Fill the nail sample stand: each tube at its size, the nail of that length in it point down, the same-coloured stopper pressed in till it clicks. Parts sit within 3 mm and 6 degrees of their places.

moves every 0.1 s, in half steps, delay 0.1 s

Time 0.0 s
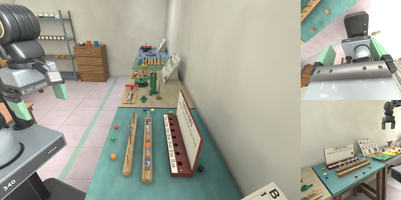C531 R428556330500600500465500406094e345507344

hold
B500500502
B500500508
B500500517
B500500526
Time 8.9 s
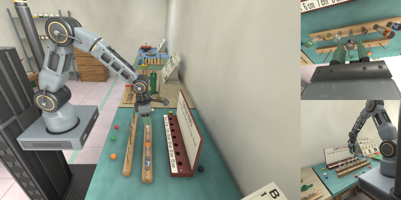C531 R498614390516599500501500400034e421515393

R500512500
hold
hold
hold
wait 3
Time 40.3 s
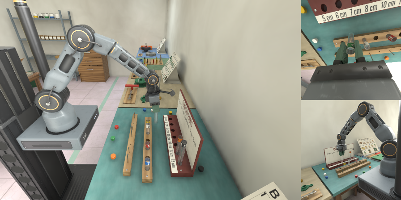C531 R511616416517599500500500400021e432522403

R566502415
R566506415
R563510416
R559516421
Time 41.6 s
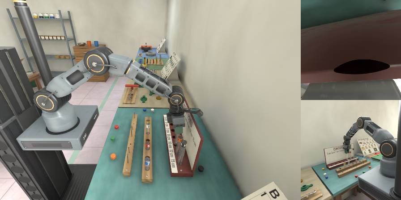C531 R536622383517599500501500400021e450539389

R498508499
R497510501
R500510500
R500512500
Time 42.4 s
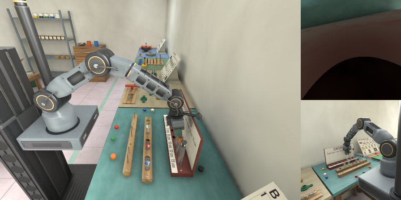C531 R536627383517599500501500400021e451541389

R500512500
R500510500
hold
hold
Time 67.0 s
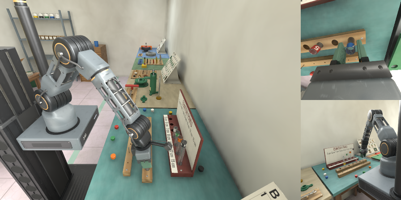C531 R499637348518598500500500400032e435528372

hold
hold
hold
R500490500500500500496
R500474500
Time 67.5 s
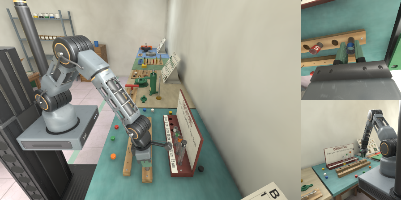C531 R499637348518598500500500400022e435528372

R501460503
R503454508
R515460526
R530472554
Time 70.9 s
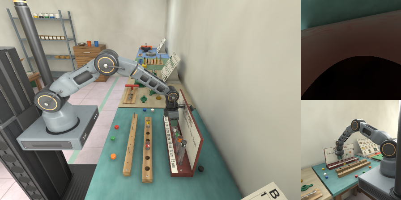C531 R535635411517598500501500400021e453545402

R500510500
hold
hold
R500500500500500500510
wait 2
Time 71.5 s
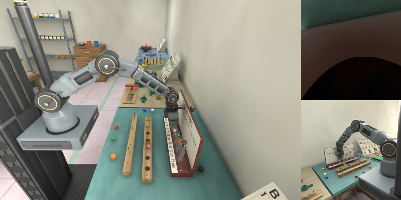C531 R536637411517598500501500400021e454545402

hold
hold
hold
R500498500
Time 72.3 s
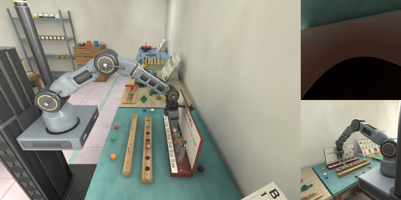C531 R535634411517598500501500400031e453544402

R460472518
R435484531
R417492539
R409496542
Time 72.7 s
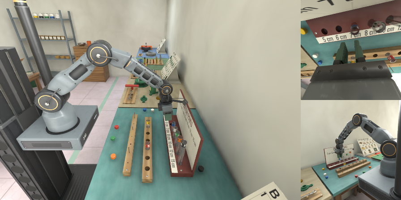C531 R525627416518598500501500400021e446535404

R406500543
R404502544
R404504542
R404506542
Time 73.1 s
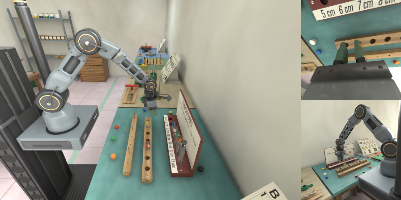C531 R504627426518598500501500400021e435524407

R406508543
R407510541
R416514536
R427520530
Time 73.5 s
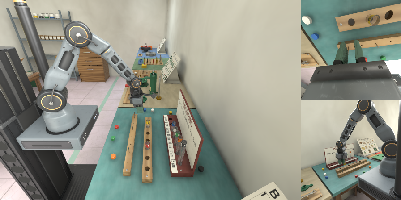C531 R484629435518598500501500400021e424518411

R452528521
R478534510
R495528502
R500514500
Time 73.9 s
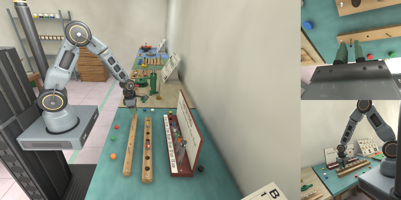C531 R475636438517598500501500400021e422518414

R500504500
hold
hold
R500500500500500500479
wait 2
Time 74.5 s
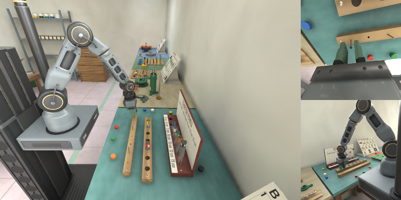C531 R475637439517598500501500400021e423519415

hold
hold
hold
R500498500
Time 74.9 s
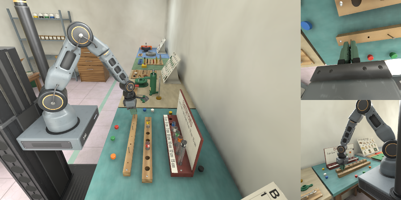C531 R475637439517598500501500400006e423519415

R500488500
R500472500
R503460497
R509456495
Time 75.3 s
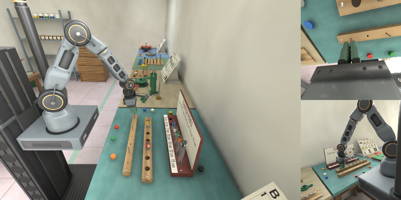C531 R475633439517598500501500400006e421517414

R530460486
R556466476
R576474464
R586478460
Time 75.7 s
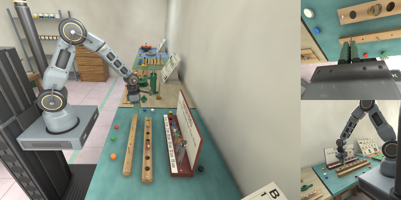C531 R481625436517598501501500400006e419515410

R589478459
R589478459
R589476459
R588476461
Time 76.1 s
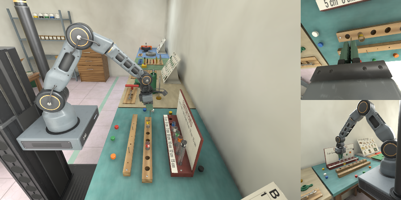C531 R503620426517599501501500400006e428519407

R590476462
R590476460
R586480460
R583484463
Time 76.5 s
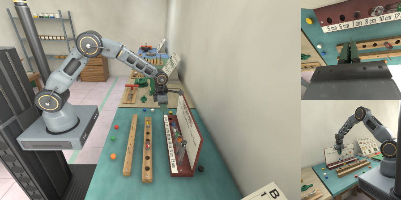C531 R520615418517599500501500400006e438526404

R567494469
R545506480
R524508490
R508506497
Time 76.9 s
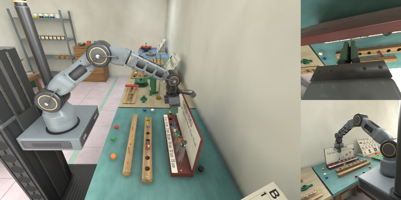C531 R535614411517599500501500400006e447535402

hold
hold
R500500500
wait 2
R499512502
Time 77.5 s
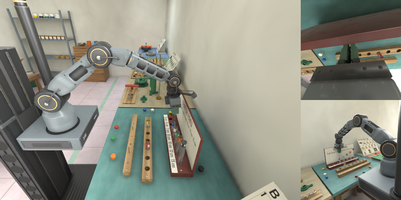C531 R535615411517598500501500400006e448536401

R499526502
R499548502496502498500
R499566502492502499500
R498564504492500499500
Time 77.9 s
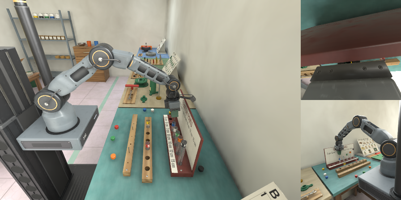C531 R535622411518598498500498400006e449538402

R498546504
R499524502498500499500
R500510500498500499500
hold
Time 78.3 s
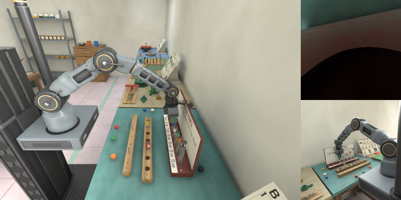C531 R535631412518598495500495400006e452542404

hold
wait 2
R500498500500500500510
R500498500500500500508
hold
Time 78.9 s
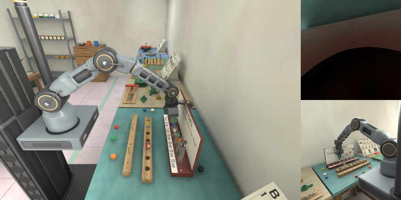C531 R535631412519598495500495400006e452542404

hold
hold
hold
R496498500500500500521
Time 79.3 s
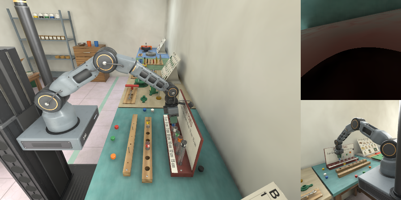C531 R535631412519598495501495400014e452542404

R487488501
R470482505502500501500
R442484508
R426488512504500502500
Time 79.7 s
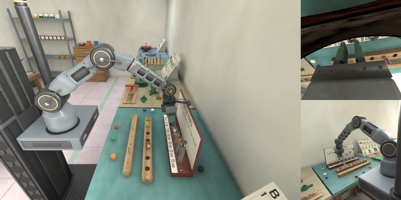C531 R532629413518598495500495400021e449539404

R426492512
R434498512504500502500
R440504510504500502500
R438508509504500502500
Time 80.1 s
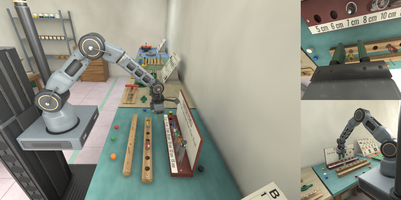C531 R515627415518598498501498400035e440528404

R428512511504500502500
R427518513
R447528508502500501500
R472538504
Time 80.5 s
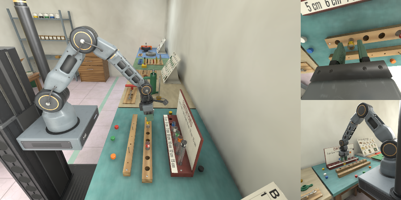C531 R500630418518598500500500400035e433522404

R490544502
R497538501
R500522500
R501508498
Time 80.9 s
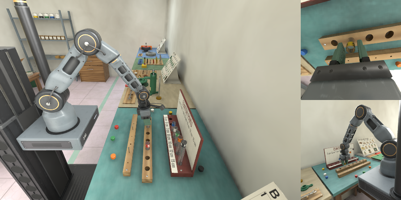C531 R498638418517599500501500400035e435525405

R500502500
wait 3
R500500500500500500482
hold
hold
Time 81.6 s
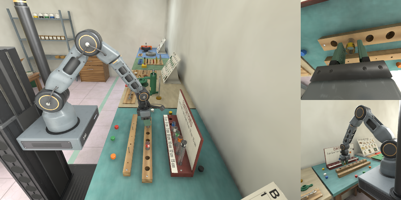C531 R498639418517599500501500400035e436525406

hold
hold
hold
R500494500
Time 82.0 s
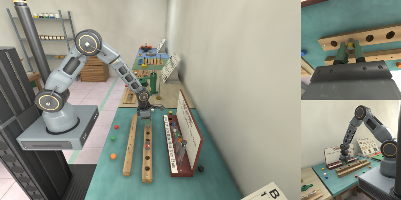C531 R498639418517599500501500400021e436525406

R500478500
R503464499
R504456500
R520456504
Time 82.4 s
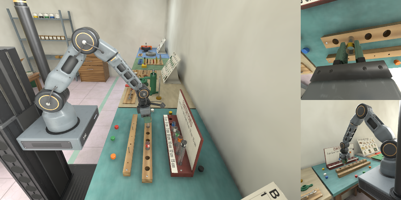C531 R498634418517599500500500400021e434523405

R548466509
R570480514
R578490515
R572494515
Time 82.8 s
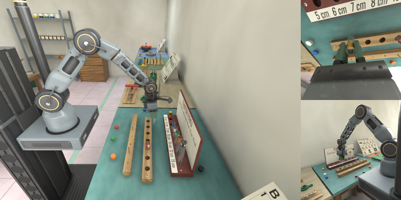C531 R509627420517599500501500400021e435524405

R562498513
R562504513
R576508514
R578516515
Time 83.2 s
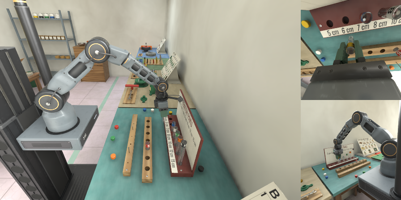C531 R524627423517599500500500400021e444533407

R560524512
R534524506
R514514502
R504506500
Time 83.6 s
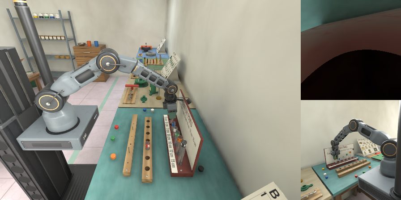C531 R535632425517599500501500400021e452545409

R500502500
hold
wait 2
R500502500
R500506500
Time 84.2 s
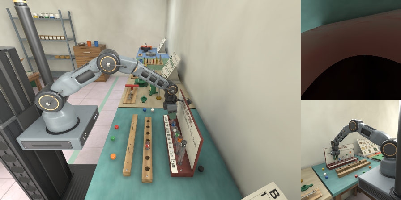C531 R535632425517599500501500400021e453545409

R500510500
R500510500
R500510500
R500510500
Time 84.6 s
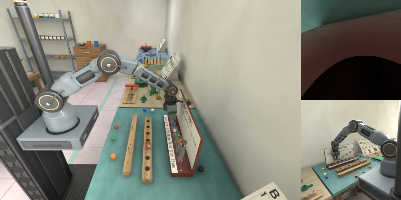C531 R535634425517599500501500400021e453546409

R500512500
R500512500
R500510500
R500510500
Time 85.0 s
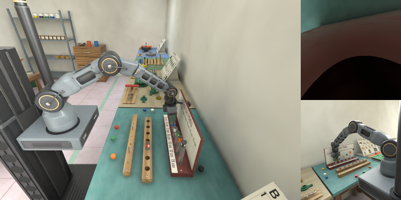C531 R535636425517599500501500400021e454547409

R500512500
R500508500
hold
R500500500
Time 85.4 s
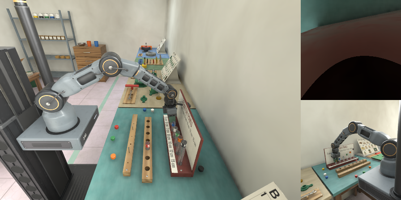C531 R535639425517599500501500400021e455549409

hold
R500500500500500500510
hold
hold
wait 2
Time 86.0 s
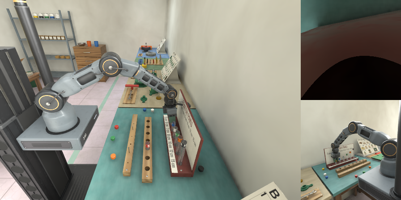C531 R535639426517599500501500400029e455549409

R500488500
R500472500500500500489
R493462495
R485460489
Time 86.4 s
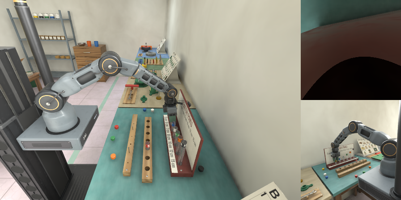C531 R535637426517599500501500400031e454547409

R466464473
R443472455
R425480441
R417488433
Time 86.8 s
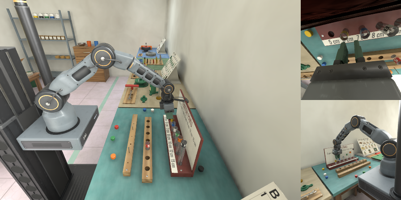C531 R528629420517598500501500400020e447537406

R420496428
R421502424
R424508423
R426512422
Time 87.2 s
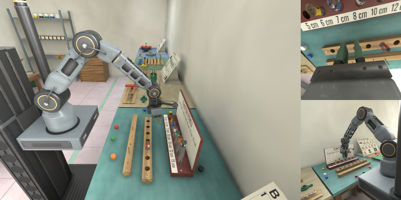C531 R513627406518598501501500400020e436525398

R427512420
R425512421
R424512423
R424512423
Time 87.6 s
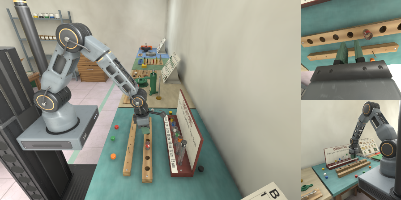C531 R494630387518598501501501400020e428519391

R430516430
R437520437
R456528456
R480534476
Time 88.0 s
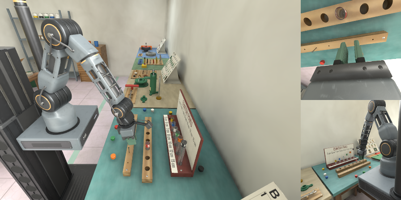C531 R479633372518598501501501400020e422516385

R494530493
R498518499
R500506500
hold
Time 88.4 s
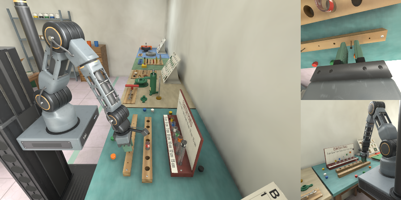C531 R476639369517598500501500400020e425518382

hold
hold
R500500500500500500480
hold
hold
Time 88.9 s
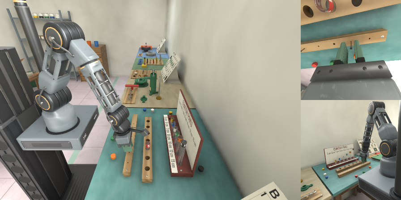C531 R476639369517599500501500400020e425518382

hold
hold
hold
R500496500
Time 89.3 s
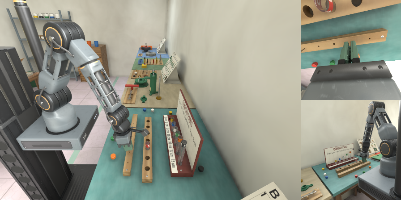C531 R476639369517599500501500400005e425518382

R500482500
R499466502
R502458505
R512458512
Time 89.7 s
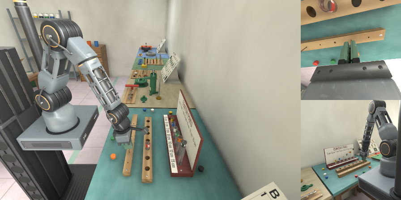C531 R476635369517598500500500400005e422516383

R534464532
R553472550
R567478563
R573482569
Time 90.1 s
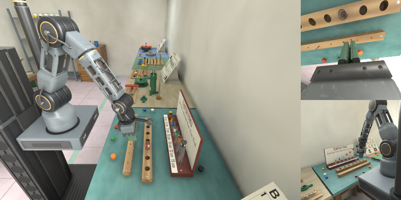C531 R483628375517599500501500400005e420515387

R574482572
R574482572
R575484570
R575484570
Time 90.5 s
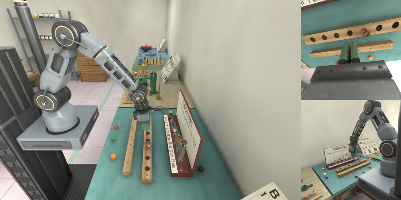C531 R496624389517599500500500400005e427518393

R574484572
R574484572
R577486571
R575486570
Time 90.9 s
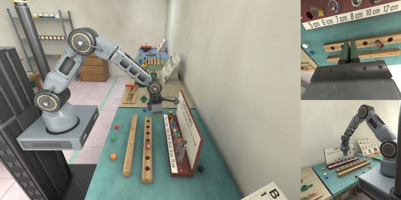C531 R515620406517599500500500400005e436524399

R573488569
R566492564
R552502548
R534510532
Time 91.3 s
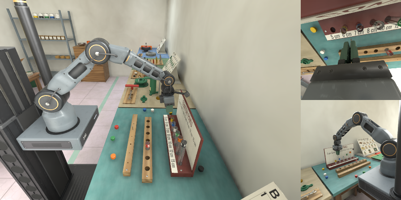C531 R530617421517599500500500400005e446535406

R516510513
R505506504
hold
hold
